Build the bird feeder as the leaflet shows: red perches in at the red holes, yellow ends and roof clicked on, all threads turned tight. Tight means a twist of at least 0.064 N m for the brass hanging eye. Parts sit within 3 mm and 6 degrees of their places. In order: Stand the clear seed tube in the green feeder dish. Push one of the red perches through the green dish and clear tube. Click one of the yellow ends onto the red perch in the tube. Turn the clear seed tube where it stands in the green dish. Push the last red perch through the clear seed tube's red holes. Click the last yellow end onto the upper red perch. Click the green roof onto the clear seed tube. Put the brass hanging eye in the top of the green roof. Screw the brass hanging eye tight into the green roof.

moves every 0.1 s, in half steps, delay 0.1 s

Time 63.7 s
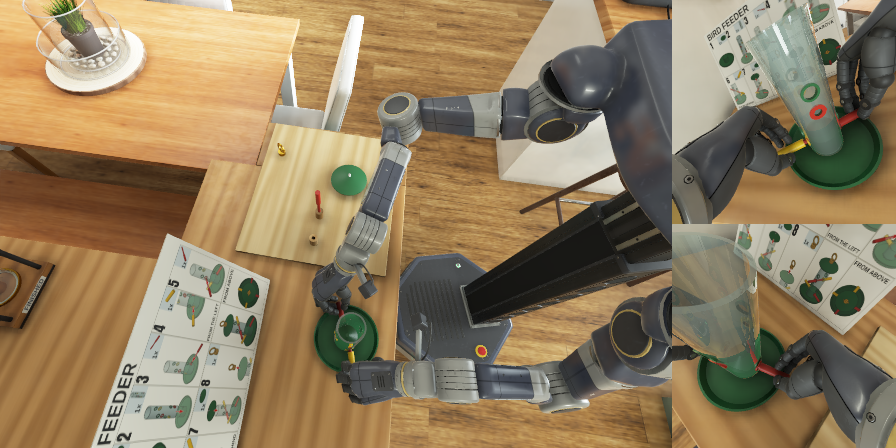C566 R505698286528591469405521475007t515535624i522556626m504558625r488551622l472553609e541646384 L514697254477596515596521517015t515468625i521439626m504437625r488443621l472441609e620690243

Lr500492500
Lt500501500r500498500
L502494498500500498500
L505466495503500494500
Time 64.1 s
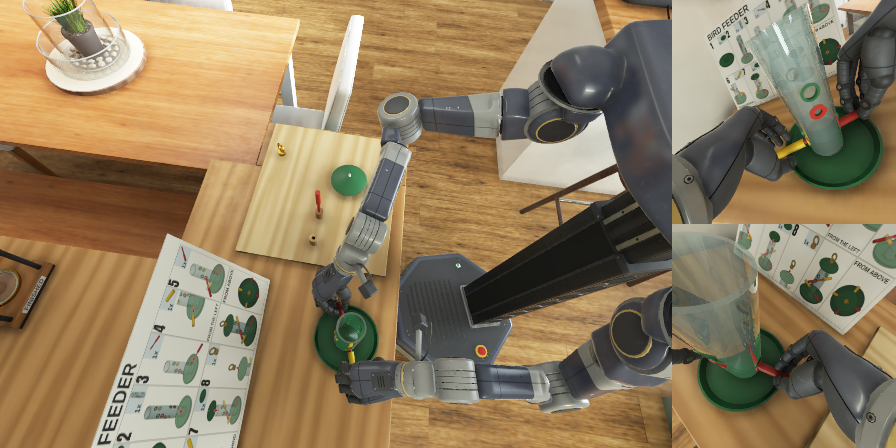C566 R505698286528591469405521475007t515535624i522556626m504558625r488551622l472553609e541646384 L514697254477596515596520517024t515473624i522433626m504434625r488433621l472431609e620690243

L507436493508498489500
L503422492515498482500m500499500
L497426492520496474500
L490460484520496473500
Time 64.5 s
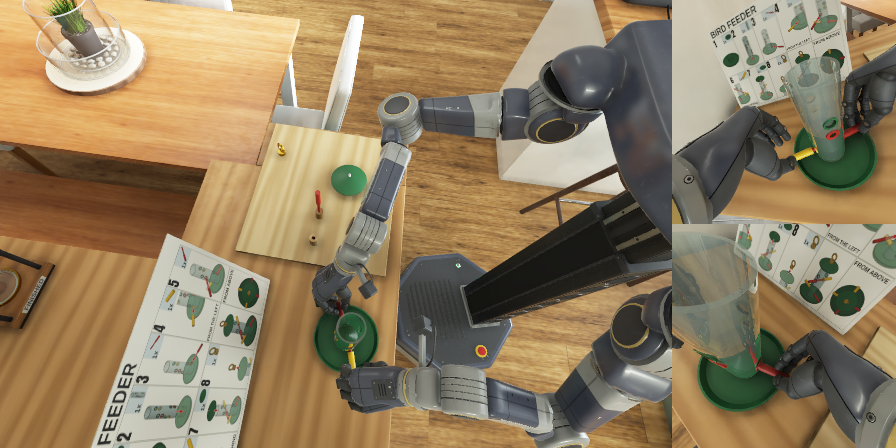C566 R505698286528591469405521476007t515535624i522556626m504558625r488551622l472553609e541646384 L515683252487597523598508520024t515473624i522433626m504434625r488433621l472431609e609684227

L485502478520498473500
L489542480520496473500e482484485
L495562489518496474500
L501544496510498485500
